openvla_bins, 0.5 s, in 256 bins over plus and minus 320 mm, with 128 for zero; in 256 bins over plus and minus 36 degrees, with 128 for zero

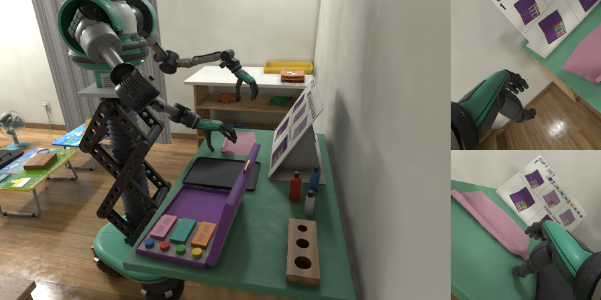R -9 -25 1227, 42 85 33, 91 -40 -13, 83, tips 15 -3 123, 21 95 126, 4 94 125, -12 94 121, -27 93 108. L 101 -261 1493, 1 89 46, -92 -18 36, 51, tips 14 -13 124, 21 -79 126, 4 -79 125, -12 -80 121, -27 -82 109. Base. Camera 1358, -2 -90 -45

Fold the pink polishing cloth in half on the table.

127 113 129 118 83 118 214 128 132 129 128 128 128 128 128 128 128 128 128 128 128 128 128 128 128 128 128 128 136 128 128 128 128 128 128 128 128 128 128 128 128 128 128 128 128 128 128
